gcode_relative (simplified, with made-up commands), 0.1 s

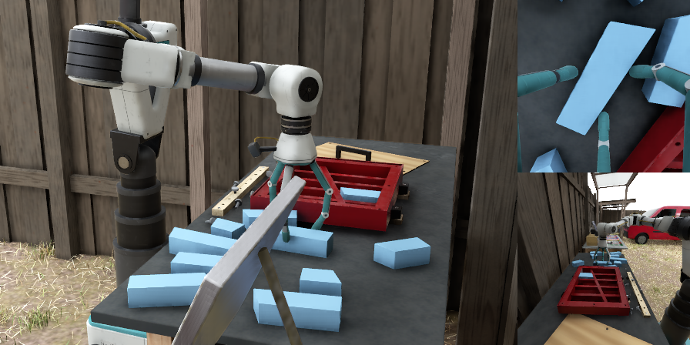R 544 -298 38, 0 0 -100, 3 100 0, 74, tips 0 -44 199, 38 22 200, -37 22 199. Base. Camera 883 -1421 521, -33 90 -30, 94 35 0

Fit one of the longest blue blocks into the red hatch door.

G91 G1 X0.0 Y0.0 Z0.0 A0.0 B0.0 C0.0 S73.1
M100 (index) -1.7 -0.5 0.0
M100 (middle) 1.1 -0.6 0.0
